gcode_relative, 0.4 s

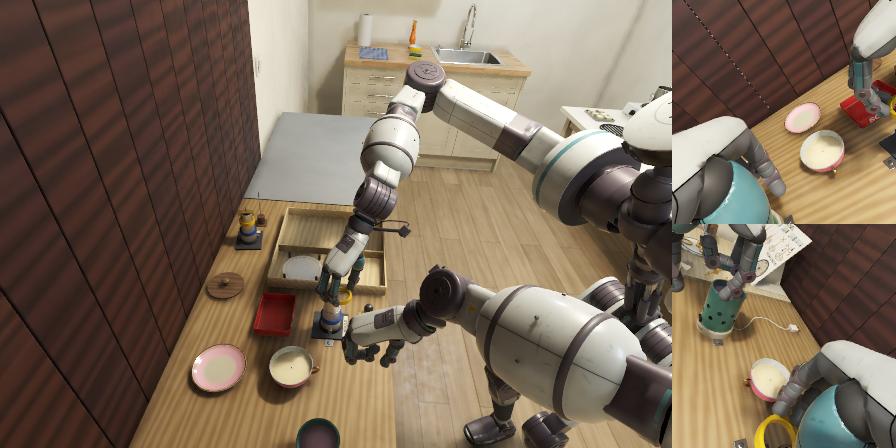R 695 -206 171, 1 1 -100, 90 44 1, 43, tips 21 24 153, 34 87 155, 9 87 154. L 707 10 202, 1 0 -100, -94 34 -1, 27, tips 21 -25 153, 22 -91 155, 9 -54 92. Camera 936 414 900, -26 -75 -61, -95 30 4

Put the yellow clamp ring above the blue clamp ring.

T1 G91 G1 X8.4 Y-23.6 Z-10.1 A-0.3 B0.1 C-4.5 S27.8
T1 M100 (thumb) 0.0 1.0 0.0
T2 G91 G1 X0.0 Y-0.1 Z0.0 A0.0 B0.0 C0.0 S27.2
